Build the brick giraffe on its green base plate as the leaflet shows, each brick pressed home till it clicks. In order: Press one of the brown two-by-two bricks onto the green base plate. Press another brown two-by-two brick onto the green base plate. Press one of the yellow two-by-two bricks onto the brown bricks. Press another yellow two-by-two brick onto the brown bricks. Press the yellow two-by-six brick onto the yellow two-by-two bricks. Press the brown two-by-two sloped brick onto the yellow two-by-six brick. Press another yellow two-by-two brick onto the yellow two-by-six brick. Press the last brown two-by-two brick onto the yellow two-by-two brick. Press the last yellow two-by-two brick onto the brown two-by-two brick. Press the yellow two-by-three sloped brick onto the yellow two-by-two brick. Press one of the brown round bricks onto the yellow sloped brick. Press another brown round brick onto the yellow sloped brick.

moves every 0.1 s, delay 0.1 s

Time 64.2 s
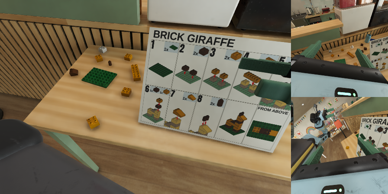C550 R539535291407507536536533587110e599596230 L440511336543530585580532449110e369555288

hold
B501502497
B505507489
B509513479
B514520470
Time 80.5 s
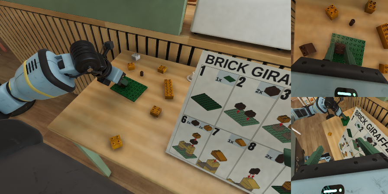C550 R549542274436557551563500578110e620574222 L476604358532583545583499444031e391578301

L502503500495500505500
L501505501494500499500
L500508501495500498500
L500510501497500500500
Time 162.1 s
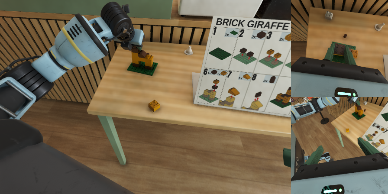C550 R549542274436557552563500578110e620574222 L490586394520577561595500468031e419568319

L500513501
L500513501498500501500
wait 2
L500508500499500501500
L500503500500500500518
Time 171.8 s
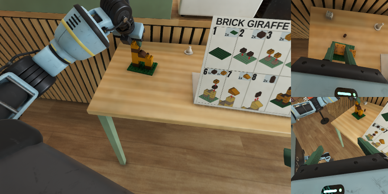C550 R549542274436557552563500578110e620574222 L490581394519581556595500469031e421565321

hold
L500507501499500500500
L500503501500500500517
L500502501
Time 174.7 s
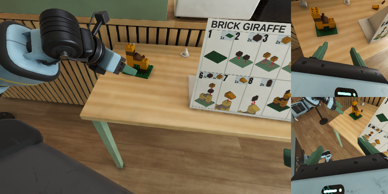C550 R549542274436557552563500578110e621574222 L484574344545574551575500434072e390566307

B558490487
B562489487
B563488486
B561488486
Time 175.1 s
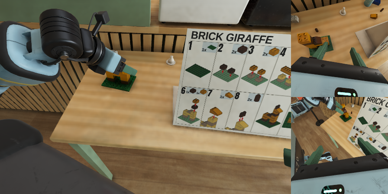C550 R549542274436557552563500578110e621574222 L484574344544574550575500434072e390566307

B558489487
B553491488
B545492490
B536493492
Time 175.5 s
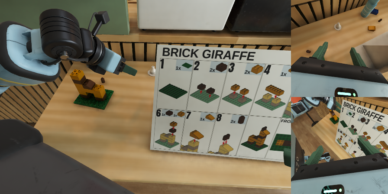C550 R549542274436557551563500578110e620574221 L484574343544574550575500434072e390566306

B525495494
B514498497
L498499498500500500500
hold
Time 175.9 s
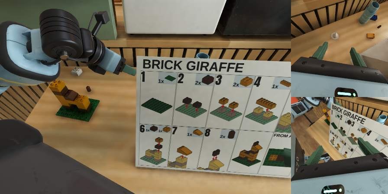C550 R549542274436557551563500578110e620574221 L484575343544574550575500434072e389565306

hold
hold
hold
hold
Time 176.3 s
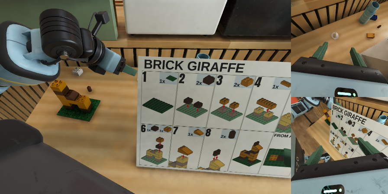C550 R549542274436557551563500578110e620574222 L484574343544574550575500434072e390566307

L500500500
hold
hold
L510490503499508501500
L519481505498516502500
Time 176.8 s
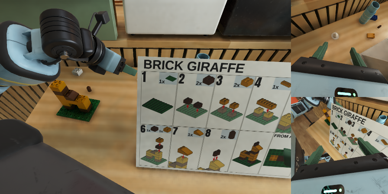C550 R549542274436557551563500578110e620574222 L485574344545575549574500433072e390566307

L521478506498519502500
L520480505499519502500
L520481504499518502500
L520483504499518502500
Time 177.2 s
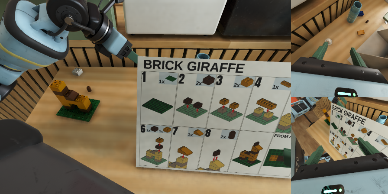C550 R549542274436557551563500578110e620574222 L494565346554577533552500415072e399563313

L521485504499519501500
L522488503500519501500
L523491501500518502500
L524494500500518502500
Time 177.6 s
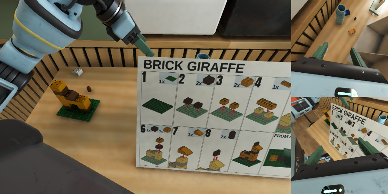C550 R549542274436557551563500578110e620574222 L503559347559579516526500403072e409560318

L527498499500519502500
L529502498500519503500
L532506496500518503500
L533511494500518502500
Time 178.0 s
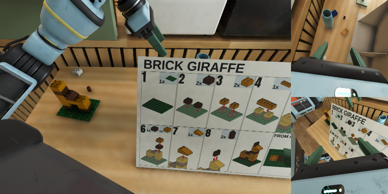C550 R549542274436557551563500578110e620574222 L515558347558581498497500400072e423558322

L534517493500518501500
L535521493501518501500
L535527494501518500500
L534532494500518499500
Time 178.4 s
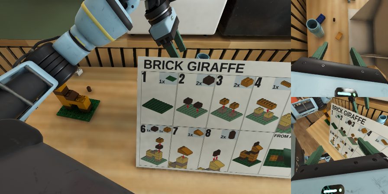C550 R549542274436557551563500578110e620574222 L531566344554583482469500405072e439558323

L532539494499518497500
L531543494499517496500
L528546493499513497500
L523544492499509498500
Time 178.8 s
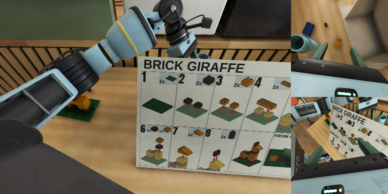C550 R549542274436557551563500578110e620574222 L545584341550580467445500417072e453562321

L513527495499505499500
hold
hold
L499500500
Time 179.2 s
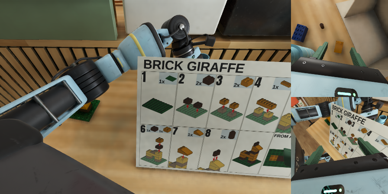C550 R549542274436557551563500578110e620574222 L550594339549579462439500420072e460566318

hold
hold
hold
L505512496500500499474
L510523492
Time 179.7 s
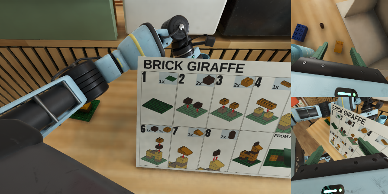C550 R549542274436557551563500578110e620574222 L549594339549579463440500420072e460566318

L510524492
L507516495
L504512498
L502510498
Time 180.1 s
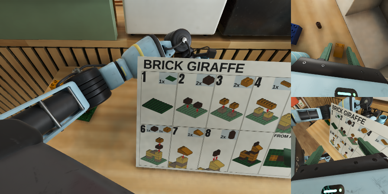C550 R549542274436557551563500578110e620574222 L553602336550578463440500420046e461570316

L502509498
L502508498
hold
hold
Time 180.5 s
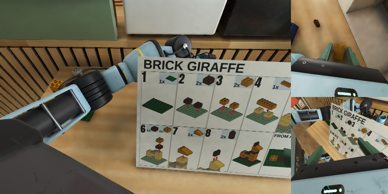C550 R549542274436557551563500578110e620574222 L554607336550578463440500420046e462572315

L500500500
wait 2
L500500500500500500460
L500500500500500500460
L500500500500500500463
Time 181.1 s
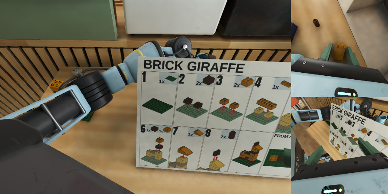C550 R549542274436557551563500578110e620574222 L554607335550578463440500420038e462572315

hold
R510495504498500498460 L499493501
R527487510495501494460 L496480502500499500500
R538481515494502492460 L490466504
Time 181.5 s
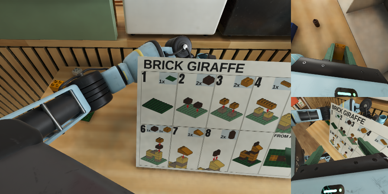C550 R551541274437559551563500578106e621573222 L554606336550578463440500420031e462572315

R541479516494502493464e511466501 L482457506501498501500
R541479516495501494500e513463494 L476454507501497501500
R541479516495501494500e513459491 L473454506500497501500
R532484512496502495500e510466491 L470457505500496501500
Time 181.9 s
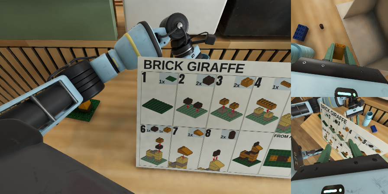C550 R568532281444569546564500577056e626558222 L547589338550579466443501418031e455566319

R515492506 L468457505500495501500
R503498501 L466459502500495501500
L465460500500494501500
L462464497499492500500
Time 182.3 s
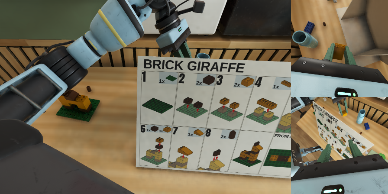C550 R576527284448573544565500576056e628549220 L533569340551580470449501414031e444559323

L459468493499490500500e465497500
L457474488499489499500
L456480484499489499500
L454487481499490499500
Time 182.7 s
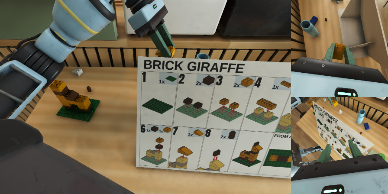C550 R576528284448573545565500576056e628549220 L515555337556580478462501407031e428557323

L453492479499492498500
L453495478499493498500
L453498477498494499500
L453501476499495499500
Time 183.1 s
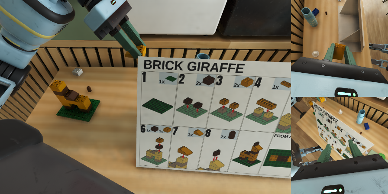C550 R576528284448573545565500576056e628550220 L495551328561578486476501403031e406559317

L453503476499495498500
L463503481499496499500
L483501491
hold
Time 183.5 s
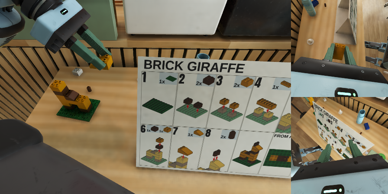C550 R576528284448573545565500576056e629550220 L476551318563577490484501401031e384557304

L501501501
hold
B500499502
B501495508
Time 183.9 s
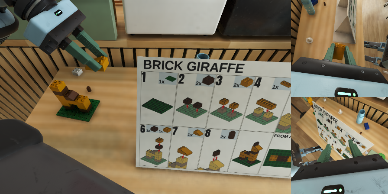C550 R576528284448573545565500576056e628550220 L475551318563577489483500401031e383557303

B502490517
B503484525
B504479533
B505474540
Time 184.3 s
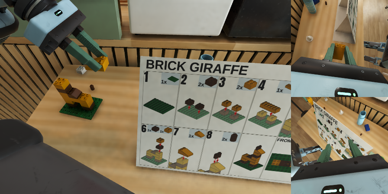C550 R576528284448573545565500576056e628549220 L475551318563577489483500401031e383557303

L501500500 B506471546
B507468550
B507467554
B507466556
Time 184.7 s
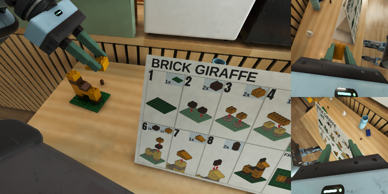C550 R576528284448573545565500576056e628550220 L475551318563577489483500401031e383557304

B508465556
B508465555
B507467553
B507469549
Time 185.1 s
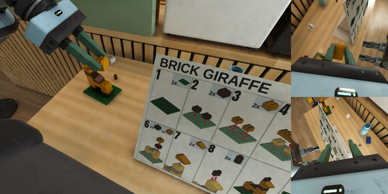C550 R576528284448573545565500576056e628549220 L475551318563577490483500401031e383557304

B506472544
B505476539
B504481532
B503486523
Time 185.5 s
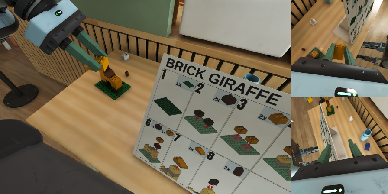C550 R576528284448573544565500576056e628549220 L475551318563577490483500401031e382557304

B501491515
hold
hold
hold
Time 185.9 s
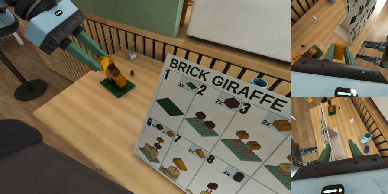C550 R576528284448573545565500576056e628550220 L475551318563577489483500401031e382557304

hold
hold
hold
hold
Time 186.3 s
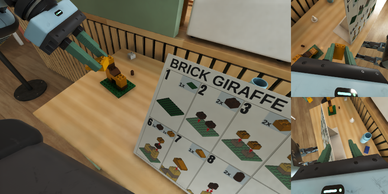C550 R576528284448573545565500576056e628550220 L475551318563577489483500401031e383557304

R509481509498493498500e498476509
R518463517497485495500e494451518
R521457519497483494500e490443519
R520460518497485495500e484446519
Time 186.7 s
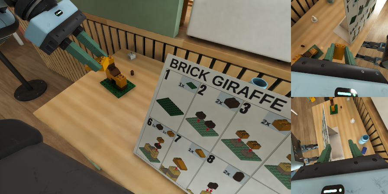C550 R580520288446576537557500582056e627539224 L475551318563577490483500401031e383557304

R517467514498487495500e483453515
R514477511498490495500e483464513
R513483510499492496500e485467507
R513485510499493496500e484462501
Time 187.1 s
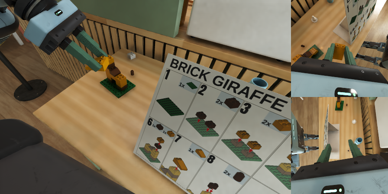C550 R588506295446581522539500592056e620519231 L475551318563577489483500401031e383557304

R516493510499496496500e487467497
R522512511499501496500e497489497
R523532511499508497500
R516547506500514499500
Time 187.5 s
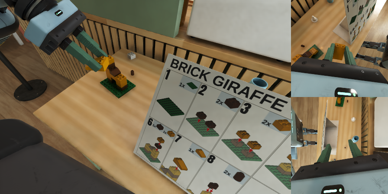C550 R595504299450585518534500594056e616508231 L475552318563577489483500401031e383557304

R508553500501516501500
R504554496501515502500
R503554495501513501500
R503555495501511501500
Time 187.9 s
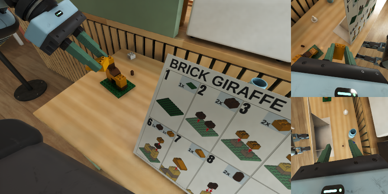C550 R600526300454584528553500585056e626522220 L475552318563577489483500401031e383557304

R504555494500509500500
R505554494500507500500
R505554494500505500500
R505554494499504499500
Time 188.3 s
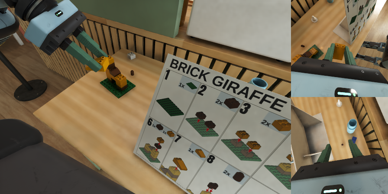C550 R602551298459584535565500576056e632535208 L475552318563577489483500401031e383557303

R505554494
R505555495499501499500
R503555497499501499500e501514491
R499554500499500499500
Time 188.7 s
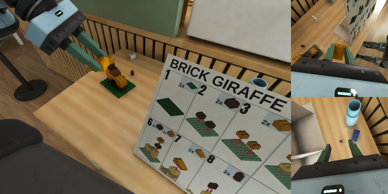C550 R604575296461585536568500574056e634544201 L475552318563577489483500401031e383557303

R497543502499500499500
R498522502
hold
hold
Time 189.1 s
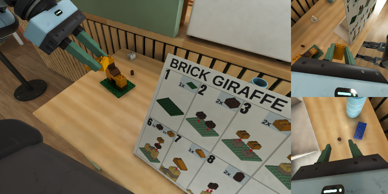C550 R603592296462586535568500573056e633548200 L475551318563577489483500401031e383557303

hold
R500500500
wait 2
R495514503499498499476
R491527506499496498500
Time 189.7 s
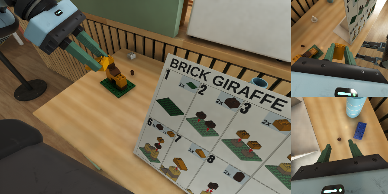C550 R603593296462586535568500573053e634548200 L475551318563577489483500401031e383557304

R491526506
R494518504
R497512502
R497510501
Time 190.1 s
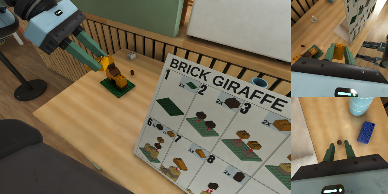C550 R599603298462587533565500576032e633552204 L475551318563577489483500401031e383557304

R498509502
R498508502
R499505501
hold
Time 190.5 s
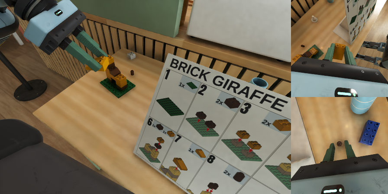C550 R598606299462587533565500576032e632554205 L475551318563577489483500401031e383557304

hold
hold
hold
R500500500500500500468
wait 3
